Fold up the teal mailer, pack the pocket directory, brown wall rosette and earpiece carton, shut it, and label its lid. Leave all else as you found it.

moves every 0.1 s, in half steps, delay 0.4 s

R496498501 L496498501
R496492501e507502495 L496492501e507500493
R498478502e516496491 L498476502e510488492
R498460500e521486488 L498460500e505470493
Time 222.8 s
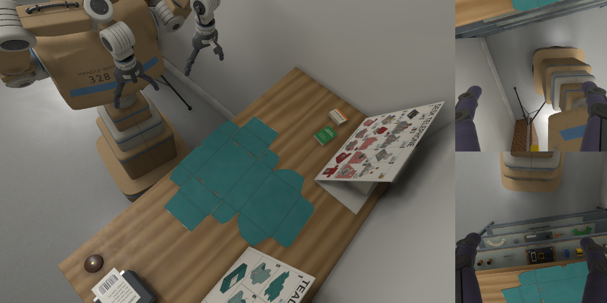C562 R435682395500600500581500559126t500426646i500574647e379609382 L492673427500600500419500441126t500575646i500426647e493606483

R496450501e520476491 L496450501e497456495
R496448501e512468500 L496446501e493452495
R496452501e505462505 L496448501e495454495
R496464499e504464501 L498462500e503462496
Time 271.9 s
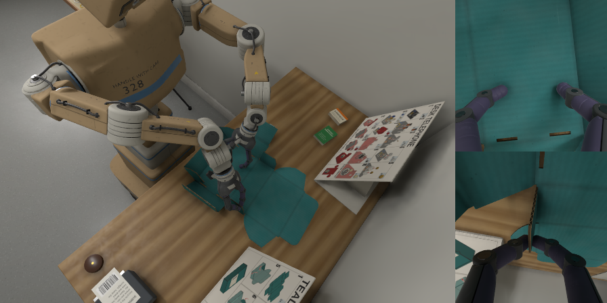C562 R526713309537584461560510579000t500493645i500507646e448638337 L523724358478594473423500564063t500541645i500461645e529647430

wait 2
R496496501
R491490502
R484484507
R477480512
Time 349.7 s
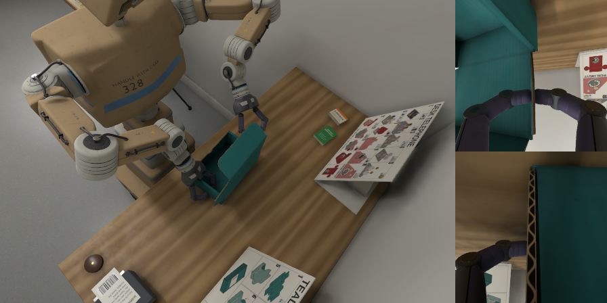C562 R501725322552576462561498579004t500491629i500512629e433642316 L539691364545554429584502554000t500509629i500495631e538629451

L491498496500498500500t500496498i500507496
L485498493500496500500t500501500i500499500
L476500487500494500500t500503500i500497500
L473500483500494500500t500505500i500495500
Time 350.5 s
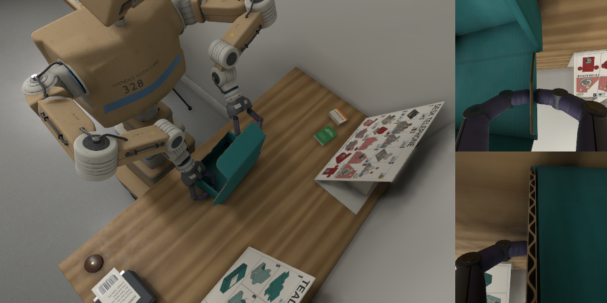C562 R501725322552576462561498580004t500491629i500512629e433642316 L536691362549554432580501559002t500512630i500493631e533627443

L482504452505490505500e461504456
L493506450507490507500t500503501
L503506450508490510500t500497502
L511506453508492510500t500493502
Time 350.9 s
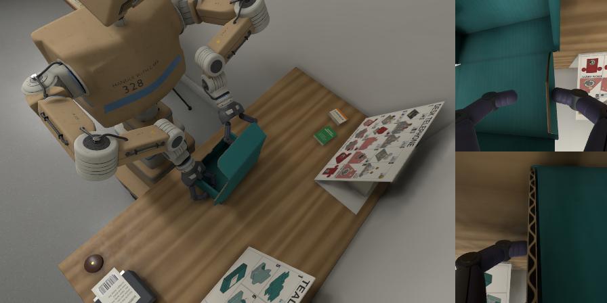C562 R501725322552576462561498579004t500491629i500512629e433642317 L530692356553555435577501564050t500539631i500472631e523624431

L518506459510496512500t500491501
L521504465510500514500t500490501
L518502477510502514500t500491501
L512500488508502512500t500492501
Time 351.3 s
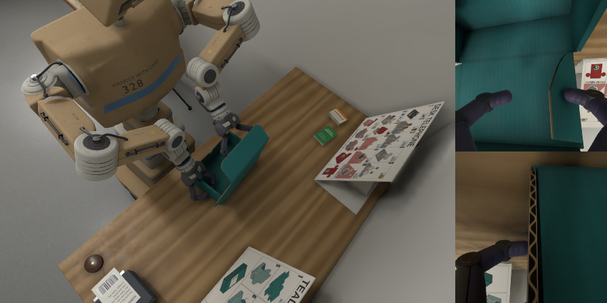C562 R501725322552576462561498579004t500491629i500512629e433642317 L529693347555560442572502569060t500547631i500470631e518626426

L505500495506500509500t500493500
L500498500502500502500
L486496512492504490500t500496500
L473494528482508478500t500498500
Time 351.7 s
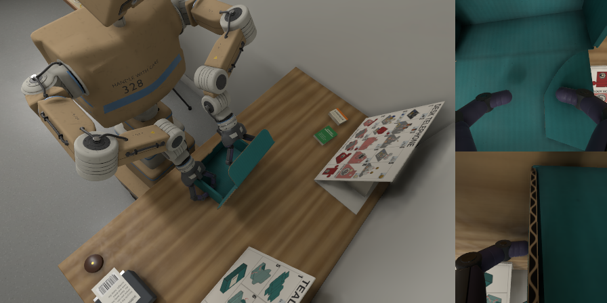C562 R501725322552576462561498579004t500491629i500512629e433642317 L533695340550569448570503571050t500536632i500470631e517628423

L465492545479514480500t500500501e522486526
L463490556482518487500
L467482571489514506500t500502500
L469472578498508524500t500502500
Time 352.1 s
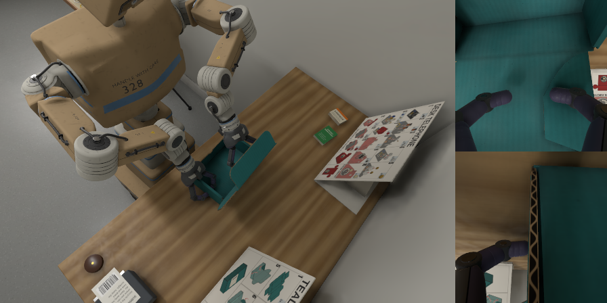C562 R501725322552576462561498579004t500491629i500512629e433642317 L532694341550568446572503570043t500529632i500470631e518628425

L471466582502506533500t500502500
L472468576502506533500t500500498e545474589
L481478549502504523500
L492490521t500499498
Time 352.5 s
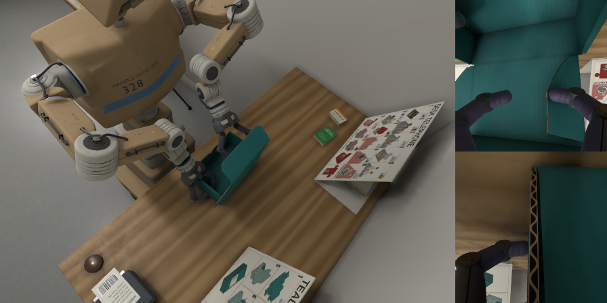C562 R501725322552576462561498579004t500491629i500512629e433642317 L525692353546560434578508562044t500530633i500470631e526623435

hold
L498498500
hold
hold
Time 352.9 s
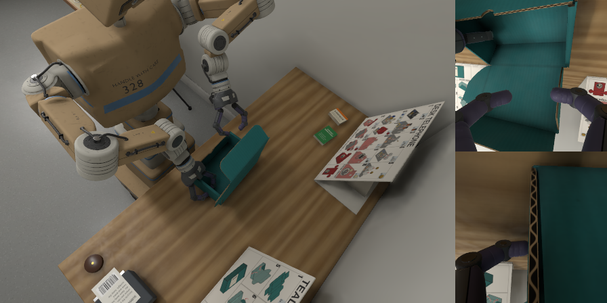C562 R501725322552576461561498579004t500491629i500512629e433642317 L520687366532567433577522559044t500531631i500470631e532620447

hold
L500498502
hold
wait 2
Rt500509495i500486493 L521534510516484493500t500486500i500512500
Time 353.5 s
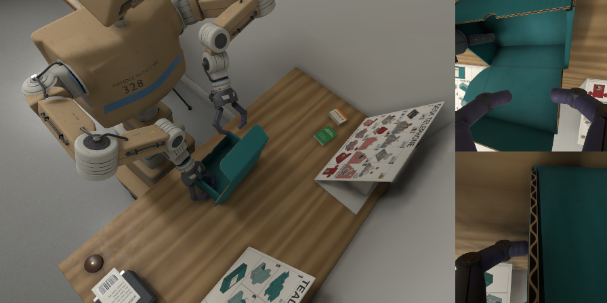C562 R501725322552576462561498579004t500491629i500512629e433642317 L520687366532568434577522559044t500530630i500470631e532619448

Rt500499500i500499500 L541570520529468485500e453498424
Rt500498500i500502500 L546584517530464483500i500512500e449512413
R496516499t500496500i500504500 L541582510523472486500t500502498i500502498e463536426
R493492503491500492500t500488501i500511501 L533580500512484492500t500498497i500509495e487552451
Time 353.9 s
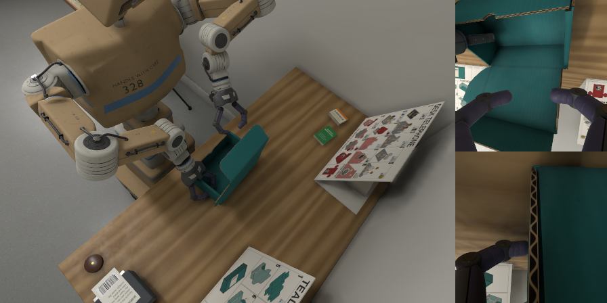C562 R501725322552576461561498579004t500491629i500511629e433642317 L522690367535570438575518563040t500528631i500471631e530620445

R490464508t500485502i500514501 L526578493t500502500i500502500
R488438512491502492500t500489501i500509501 L518570491t500498501
R483424515492502497500t500496501i500504501e499440518 L512564492t500499500i500502500
R475418516t500500499e490428519 L507550495t500492496i500512494
